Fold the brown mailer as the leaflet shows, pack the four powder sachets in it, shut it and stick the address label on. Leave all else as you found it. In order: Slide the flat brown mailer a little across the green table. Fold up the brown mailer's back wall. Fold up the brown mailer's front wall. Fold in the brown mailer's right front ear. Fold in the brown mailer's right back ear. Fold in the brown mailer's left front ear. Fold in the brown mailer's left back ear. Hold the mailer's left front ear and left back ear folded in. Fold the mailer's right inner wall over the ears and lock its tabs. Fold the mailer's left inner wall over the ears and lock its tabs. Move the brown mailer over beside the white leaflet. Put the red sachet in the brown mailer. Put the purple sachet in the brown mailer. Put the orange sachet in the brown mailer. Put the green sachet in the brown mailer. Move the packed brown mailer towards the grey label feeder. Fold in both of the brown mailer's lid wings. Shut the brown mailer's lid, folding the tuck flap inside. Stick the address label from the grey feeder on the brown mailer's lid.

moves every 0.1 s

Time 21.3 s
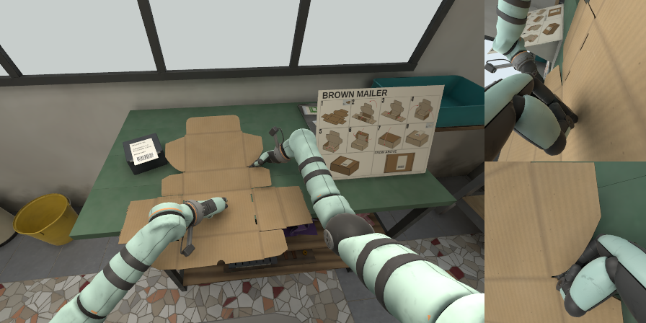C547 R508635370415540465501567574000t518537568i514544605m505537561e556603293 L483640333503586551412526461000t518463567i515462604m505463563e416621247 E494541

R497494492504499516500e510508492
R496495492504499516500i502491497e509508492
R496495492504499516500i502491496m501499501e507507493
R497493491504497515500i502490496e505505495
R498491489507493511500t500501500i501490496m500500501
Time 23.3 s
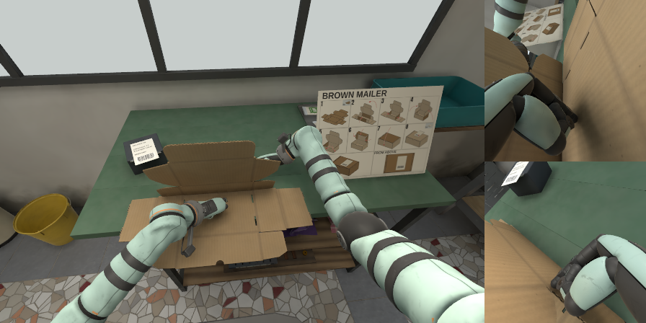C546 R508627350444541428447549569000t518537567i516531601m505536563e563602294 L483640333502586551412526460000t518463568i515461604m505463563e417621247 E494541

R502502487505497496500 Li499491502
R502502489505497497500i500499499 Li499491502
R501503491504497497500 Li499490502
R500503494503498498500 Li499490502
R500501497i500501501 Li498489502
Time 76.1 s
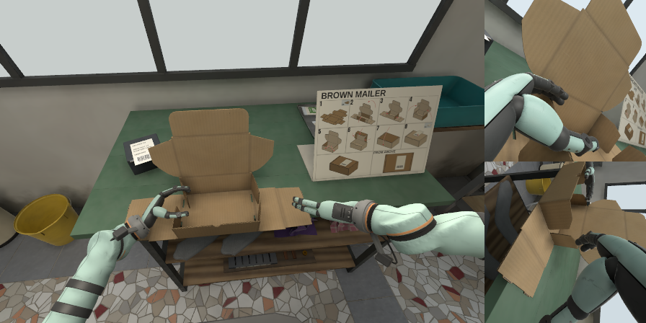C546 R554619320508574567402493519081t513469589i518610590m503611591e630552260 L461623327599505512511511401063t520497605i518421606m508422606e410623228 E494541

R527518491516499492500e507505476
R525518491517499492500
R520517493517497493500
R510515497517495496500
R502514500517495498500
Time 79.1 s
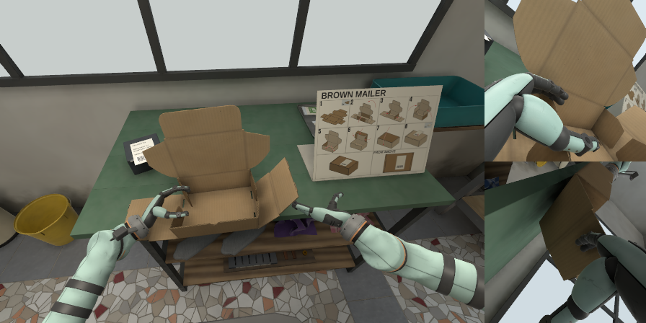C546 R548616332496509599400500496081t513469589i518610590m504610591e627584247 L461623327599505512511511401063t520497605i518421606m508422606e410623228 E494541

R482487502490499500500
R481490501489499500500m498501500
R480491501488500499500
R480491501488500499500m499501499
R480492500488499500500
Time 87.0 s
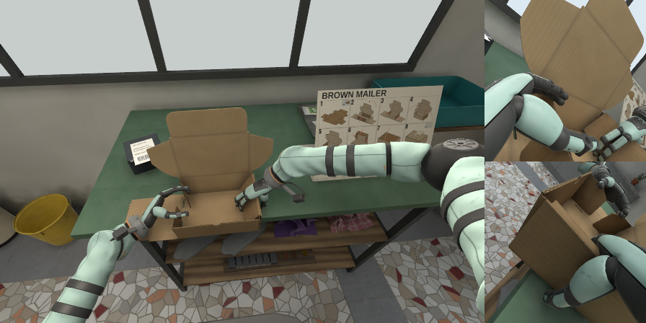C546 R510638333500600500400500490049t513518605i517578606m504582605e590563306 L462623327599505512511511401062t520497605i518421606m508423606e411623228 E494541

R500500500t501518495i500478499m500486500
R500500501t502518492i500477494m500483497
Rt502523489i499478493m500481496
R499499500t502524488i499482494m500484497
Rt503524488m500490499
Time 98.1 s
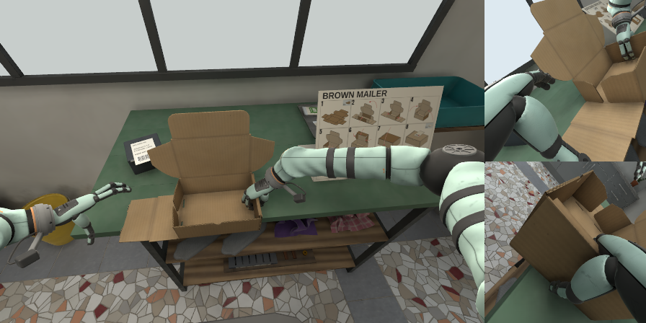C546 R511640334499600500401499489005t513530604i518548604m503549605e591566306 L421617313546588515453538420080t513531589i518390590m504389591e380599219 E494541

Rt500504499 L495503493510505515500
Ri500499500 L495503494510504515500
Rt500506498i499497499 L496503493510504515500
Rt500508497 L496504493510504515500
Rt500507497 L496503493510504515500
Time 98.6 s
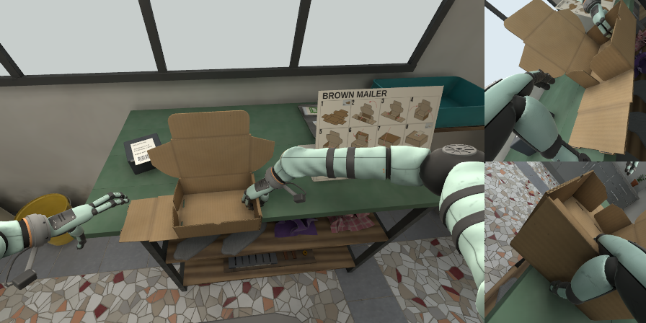C546 R511640334499600500401499489005t513530604i517548604m503549604e591566306 L417620310519593532435536434080t513531589i518390590m504389591e381600212 E494541

L496503493510505515500
Rt501509497i500495498m500498499 L496504493510505515500
Rt501512496i500493498m500497499 L495504493510504515500
Rt501514495i500492497 L495504492510504515500e511508484
Rt501515495i500491497m501496499 L495504492510504515500
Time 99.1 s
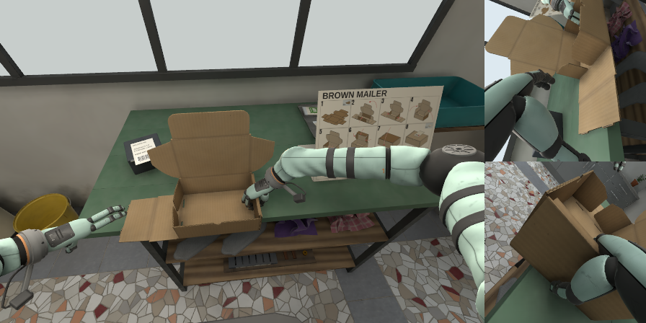C546 R511640334499600500401499489005t513531603i518548604m503549604e591566306 L413623306496587549420527446080t513531589i518390590m504389591e385602204 E494541

Rt501514495 L495504493510504515500
Rt501513496i499492498m500497499 L496504493510505515500
Rt501511496i499494498 L495505493510505515500
Rt501509497i499495498m500498499 L495505493510504515500
Rt500507498i500497499m500499500 L495504493511504515500
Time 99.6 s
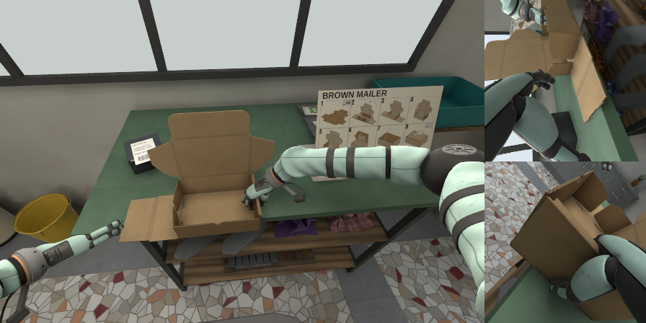C546 R511640334499600500401499489005t513531604i517548604m503549604e591566306 L409626303479571567410512458080t513531589i518390590m504389591e392605195 E494541

Rt500505499i500498500 L495504493510504515500
Rt500504499m501500500 L495506494510504514500e516505485
L497509496513505511500e518506485
Rt500503499i500499500 L499511498515505508500e517505487
Rt500502499i500501500m499500500 L500513500516506506500e517506490
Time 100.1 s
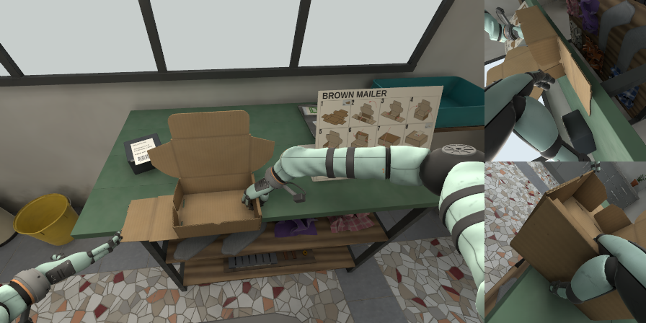C546 R511640335499600500401499489006t513530604i518548604m504549605e591566306 L406630301473547584405502468080t513531589i518390590m504389591e400608187 E494541

Rt500501499 L500514501517506505500e521511495
Rt500502499 L500514501517506505500e528517500
Rt500506499i500498500m500499500 L500514501517506506500
Rt501510497i500495499m500498500 L500514502517506506500
Rt501514495i499492498m500496499 L500515502517506505500e532521517
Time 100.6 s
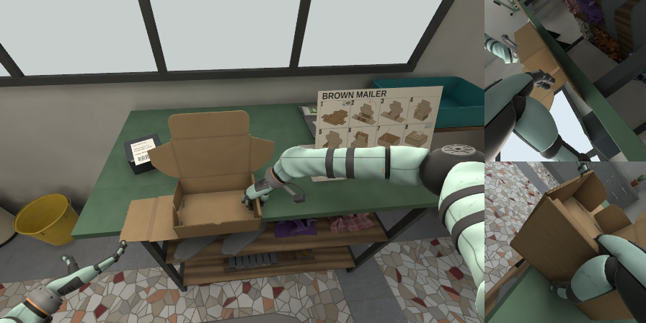C546 R511640335499600500401499489005t513530604i518548604m503549605e591566306 L406638302481515597402502480080t513531589i518390590m504389591e415617188 E494541

Rt501512496i499493498m500497499 L500517503515505504500e529519521
Rt501510497i500494498 L500521504512504504500e520515522
R503507500t501507498i500496499m501498500 L500524508e514512524
Rt501505499i500498500m500499500 L499524512501500501500e514511527
Rt500504499i500499500 L499515518e507508526
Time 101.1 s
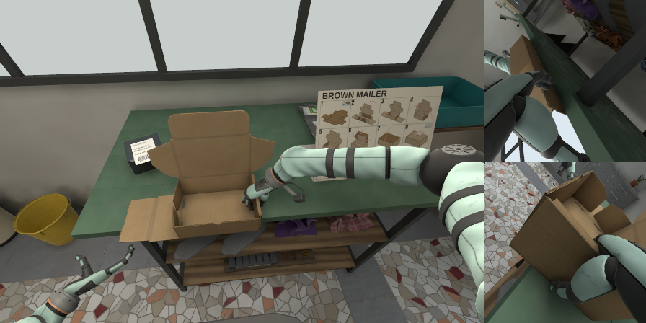C546 R511640335499600500401499489005t513530604i518547605m503548605e591566306 L405650306486500599401501486080t513531589i518390590m504389591e427625202 E494541

Rt500503499m500501500 L499504522
Rt500502499i500501500 L499496515
Rt500501499 L500489505
Rt500501500 L501481500
Rt500505499i500499500m500499500 L501474499500499500500
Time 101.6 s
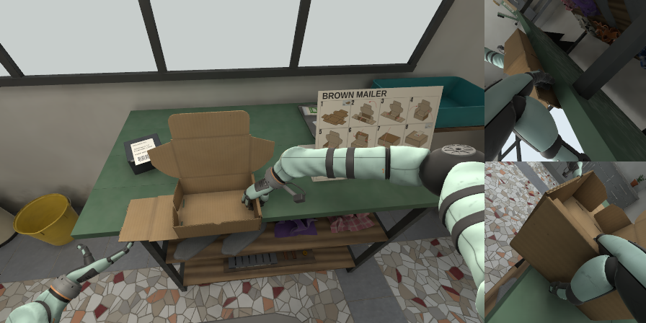C546 R511640335499600500401499489007t513529604i518548604m503549604e591566306 L405645312485501599401500485080t513531589i518390590m504389591e426626206 E494541

Rt501509498i500496499m500498500 L504469502e493496488
Rt501511496i499494498m500497499 L507466505501499500500e492496490
Rt501509497i499495499 L511465507500498500500
Rt500507498i500497500m500498500 L515465510m499500499
Rm500499500 L519466512m498500499
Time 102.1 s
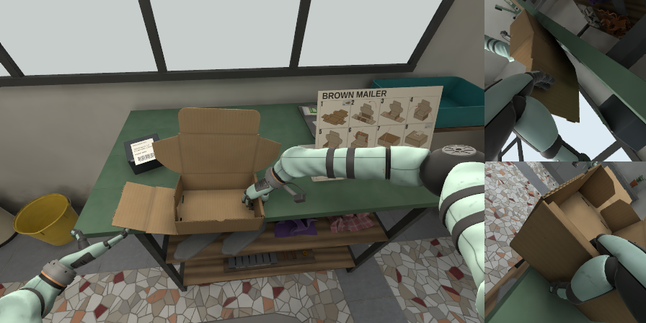C546 R511640335499600500401499489006t513529604i517546604m503548604e591566306 L410627315482501598402500482080t513531589i518390590m504390591e423624202 E494541

Rt501506498 L522468512m498500499
Rt500505498i500499500m500501500 L520475509497501499500
Rt500504499i500501500 L517483506493501498500
Rt500503500 L516486505491501498500
Rt500504499 L516487505490501498500
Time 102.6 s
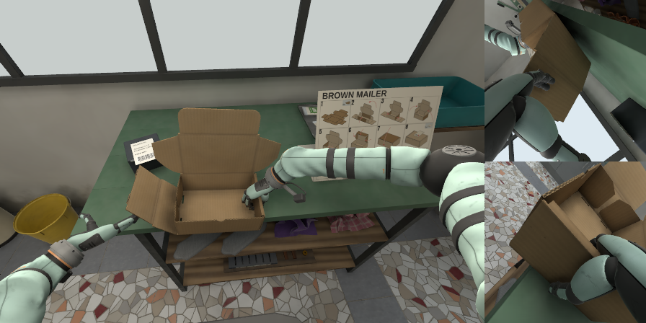C546 R511640335499600500401499489006t513528605i518546604m503548604e591566306 L419617319483510598401500483080t513531589i518390590m503390591e417623203 E494541

Rt501508498i500499501m500500501 L518489504489501498500m499499500
Rt500507498 L519490503489501498500
L519490503489501498500
Rt500505498 L520490504489501498500
Rt500504499i500501501m500501501 L520493504488501498500
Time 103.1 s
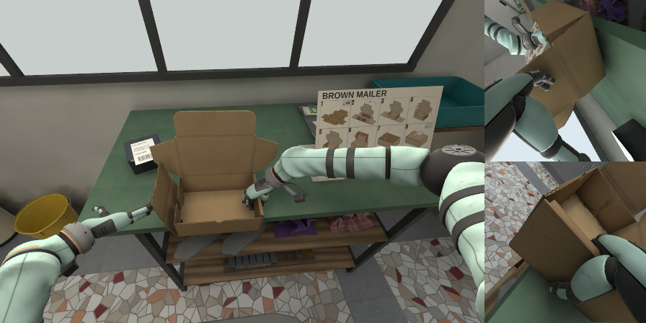C546 R511640334499600500401499489005t513528604i518546604m503547604e591566306 L430612321486533593401500485080t513531589i518390590m503390591e411622210 E494541

Rt500503499i500502501 L519496504488501497500e498502521
Rm500502501 L520496504488501498500
Rt500502500i500503501 L519496503489500498500m500499500
L511497502493500499500
Lm501499500
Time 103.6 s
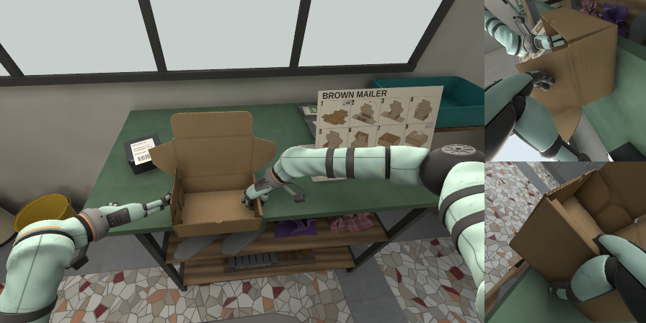C546 R511640334499600500401499489006t513528605i518546604m504547604e591566306 L438612322487549586401500485080t513531589i518391590m503389591e409622220 E494541

hold
Rt500501499 L501499499i500499500
L503499500499500500500
L510499501493500499500
Rt500503499i500502501 L516500503487501498500i500499499m500501500
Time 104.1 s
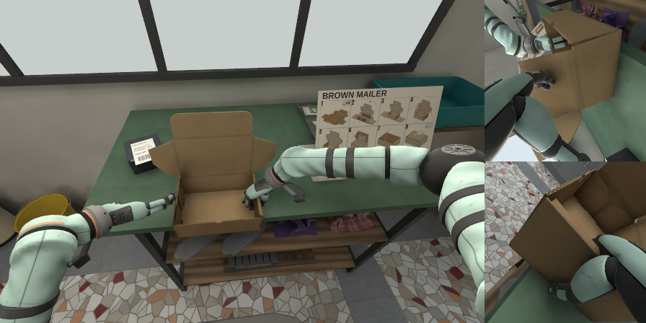C546 R511640335500600500401500489006t513528604i518546604m504547604e591566306 L440612323488555582401501485080t513531589i517391591m503389591e408622223 E494541

Rt501507498i500500501m500501500 L519500504485501497500
Rt501510498i500498500m500499500 L519500503484500497500e497495530
Rt501511497 L516502503484500498500i501496497
Rt501510497 L513505503484500498500i501495497
Rt501508498i500499500m500500501 L511506502483500498500i502496497
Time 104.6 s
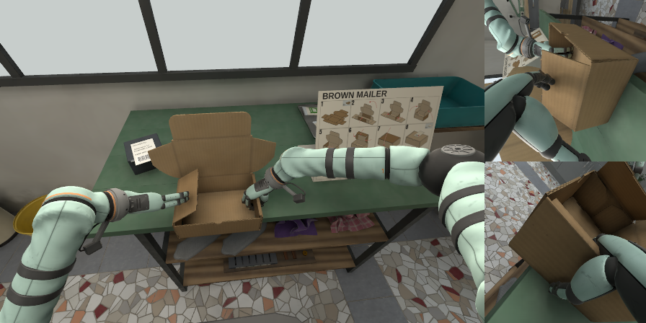C546 R511640334500600500401500489005t513529604i518545604m504547604e591566306 L448615323491578562401501485080t513531589i517390590m503390591e405618238 E494541

Rt500506498i500501500m500501500 L509506502483501498500i502496497
Rt500504499m500501501 L508507503483501498500
Ri500502501m500502501 L507508503483500498500e497490522
Rt500505499i500501501m500501501 L507508504483500498500i502500499
Rt501508498i500499501m500500501 L507509504483500498500i501501500
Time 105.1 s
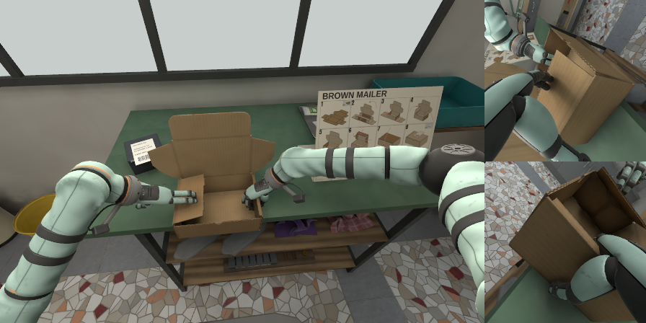C546 R511640334500600500401500489006t513528604i518546604m504548604e591566306 L452621324496594533401501485080t513531589i519388587m503390591e401612251 E494541

L504509504484500498500i501501501
Rt500507498 L503509503484500498500i500501501
Rt500505498i500501500m500501500 L502510503484500498500i499502502
Rt500504499i500502501 L502510504484500498500
Rt500503499m500502501 L500514504488500498500e506498511
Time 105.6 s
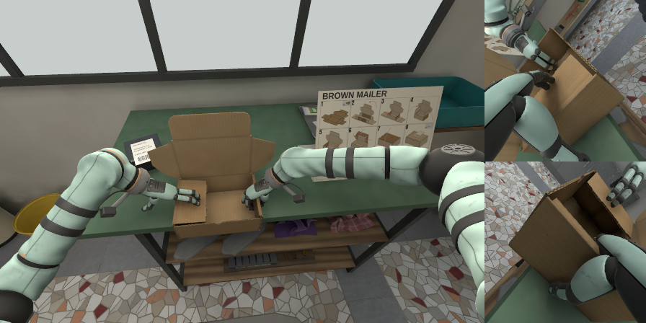C546 R511640334500600500401500489006t513528604i518546604m504548604e591566306 L453627325500600504401501485080t513531589i518390589m504389591e400606260 E494541

Rt500505499i500501501m500501501 L498517504494500499500
Rt500506499 L496517503497500500500
L495514501
Rt500505499 L496508500
Rt500503499i500502501 L499503501m499501501
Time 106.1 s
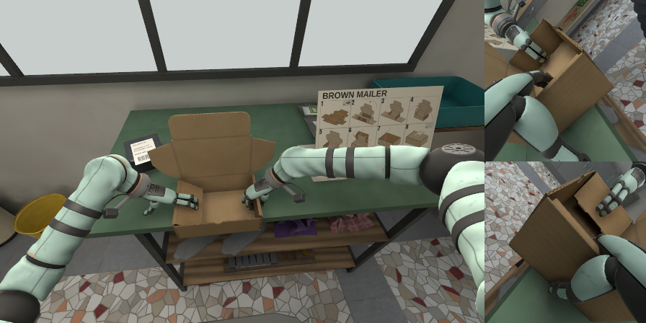C546 R511640334500600500401500489006t513528605i518546604m504548604e591565306 L450634326502600499401502486080t513531589i518390589m504388590e402608260 E494541

Rm500501501
Rt500502499 Li499501501m498502501
Ri500503501m500502501 Lt500498503m499501501
L502500500t500496505
Rt500503499i500502501 L504501501t500496504
Rt500506499i500500501m500500501 L505501502500500501500t500497502
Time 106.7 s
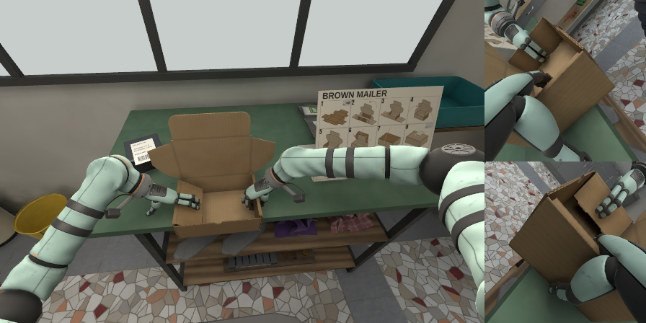C546 R511640334500600500401500489006t513528604i518546604m504548604e591565306 L451635326501600499401501486080t513528593i518390590m503388590e403608260 E494541

Rt501509498i500499500 L504501501t500498501
Ri500498500m500499500 L504501501500501501500
Rt501507498i500499500m500500501 L505501501t500500499i500502502m500502501
Rt500505498i500501500m500501500 L505501501t500499500i500504502m500503501
Rt500504499 L504501501i500504503m500503502
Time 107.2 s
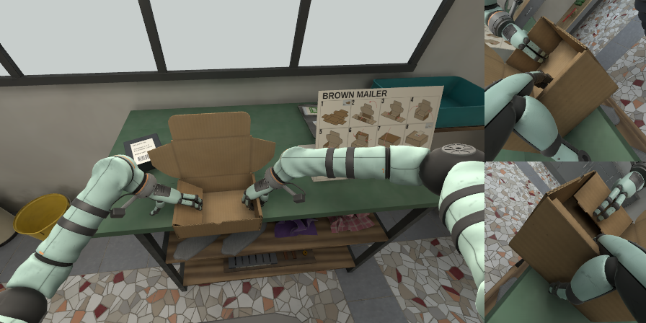C546 R511640334500600500401500489006t513528604i518546604m504548604e591565305 L453635327501600499401501487080t513526593i517392591m503390591e404608261 E494541

Rt500503499i500502501m500501501 L504501502500501500500
Rt500505499i500501501 L505502502
Rt501509497i500498500m500499500 L505502501t500499501i500502502m500502501
L504501501i500503501
Rt501508498 L504501501t500498501i500503502m500502501
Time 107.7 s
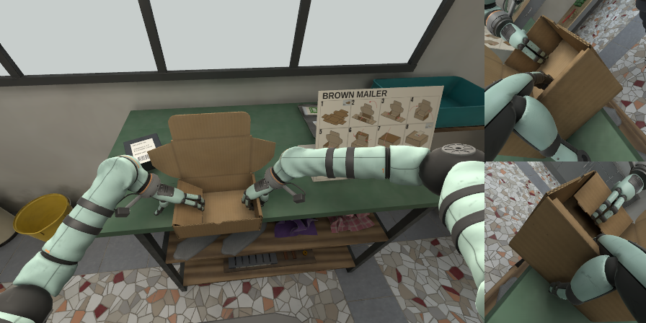C546 R511640334500600500401500489006t513529604i518546604m504548604e591565305 L455636328501600500401501488080t513524594i518394592m503392592e406608262 E494541

Rt500507498i499499500 L505501501500501501500
L505501501t500499501
L504501501i500502501
Rm500500501 Lt500499501i500503501m500501501
Rt501506498 L501500501t500497501i500504502m500502501
